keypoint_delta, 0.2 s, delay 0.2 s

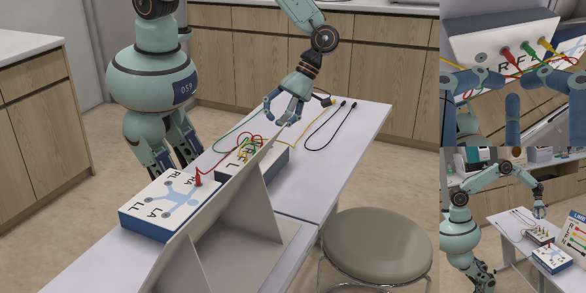R 118 544 1071, -54 80 -27, -69 -60 -40, 20, tips 0 -18 133, 16 9 133, -16 9 133. Base. Camera 1417, -3 49 87, 100 6 0

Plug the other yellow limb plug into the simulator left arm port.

R531486571542518530544539523t500500499i500500500m500500500
